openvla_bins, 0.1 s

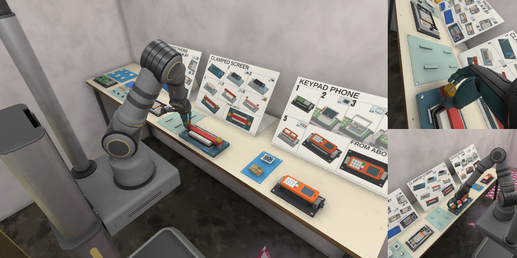R -33 -28 1095, 10 81 58, 21 -58 79, 38, tips 13 14 104, 20 65 105, 5 65 105. Base. Camera 680, -9 -80 -59

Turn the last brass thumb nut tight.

127 127 127 125 94 102 121 128 128 128 128 128 128 128 128 128 128 128 128
